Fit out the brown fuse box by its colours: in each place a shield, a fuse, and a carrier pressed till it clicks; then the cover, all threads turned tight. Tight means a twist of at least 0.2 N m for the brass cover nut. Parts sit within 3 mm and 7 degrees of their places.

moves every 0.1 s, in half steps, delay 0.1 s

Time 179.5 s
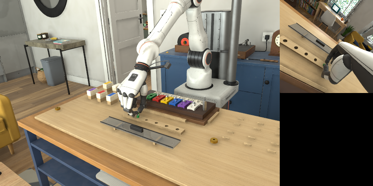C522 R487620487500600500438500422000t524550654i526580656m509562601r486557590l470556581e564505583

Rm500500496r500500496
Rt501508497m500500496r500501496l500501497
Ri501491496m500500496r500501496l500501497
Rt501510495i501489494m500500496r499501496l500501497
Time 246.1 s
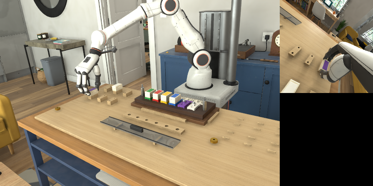C522 R424614557500600500438500422048t521531676i533600678m509601677r486558583l470558575e537513598

R502486500r499502498
R502482500
R502472500
R504460499r500502499l500501499
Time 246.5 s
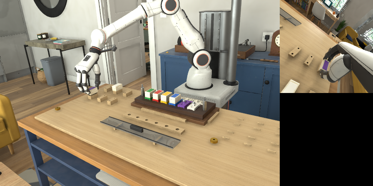C522 R424611557500600500438500422048t521531676i533600678m509601677r486560580l469559573e538512598

R515448492
R533442484
R559448470
R581462459
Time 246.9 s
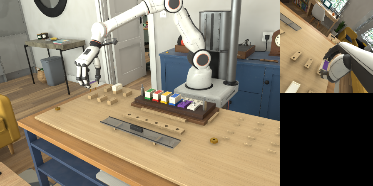C522 R429600554500600499438499422048t521531676i533600678m509601677r486561580l469560572e546508597

R590470452
R592470450
R592470452
R591470454500498498500
